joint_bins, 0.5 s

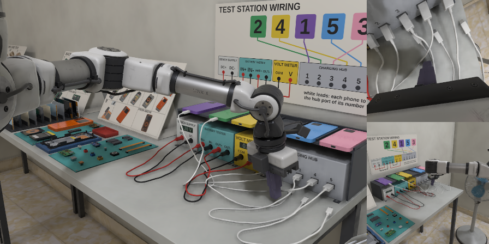R joints -15 90 100 95 -79 -72 -53, 733 -302 26, 18 -10 -98, -48 -88 0, 0. Torso joints 637. Camera -11 -479 407, 84 47 -27, 49 -87 -1

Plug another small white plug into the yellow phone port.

129 126 130 125 130 130 129 0 129
